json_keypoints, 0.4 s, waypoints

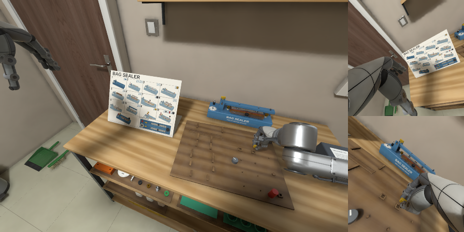R 548 -354 59, 4 0 -100, 98 -19 4, 4, tips 17 41 134, 26 61 136, 7 61 135, -11 45 62. L 473 399 414, 0 0 -100, -100 0 0, 104, tips 9 10 133, 25 -112 135, 6 -113 135, -11 -113 131. Base. Camera 138 5 567, 76 5 -65, 6 -100 0
{"right": {"points": [542.7, -353.4, 179.4, 536.3, -351.2, 59.0, 559.9, -355.9, 60.0], "thumb": [16.9, 40.7, 134.5], "index": [25.8, 61.2, 135.7], "middle": [6.6, 61.0, 135.2], "ring": [-10.8, 44.7, 61.5]}, "left": {"points": [472.9, 399.2, 533.7, 410.8, 399.2, 413.8, 534.5, 399.2, 413.6], "thumb": [8.8, 10.0, 133.1], "index": [24.9, -112.4, 134.9], "middle": [6.5, -112.6, 135.3], "ring": [-11.3, -113.3, 131.3]}, "base": [0.0, 0.0, 0.000]}

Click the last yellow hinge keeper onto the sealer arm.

{"right": {"points": [546.6, -352.2, 182.5, 542.1, -350.3, 62.2, 561.7, -354.2, 63.1], "thumb": [18.9, 68.7, 122.5], "index": [22.8, 47.0, 129.8], "middle": [5.8, 48.1, 128.5], "ring": [-10.8, 47.0, 60.2]}, "left": {"points": [473.1, 399.1, 533.6, 411.0, 399.1, 413.8, 534.7, 399.1, 413.5]}}
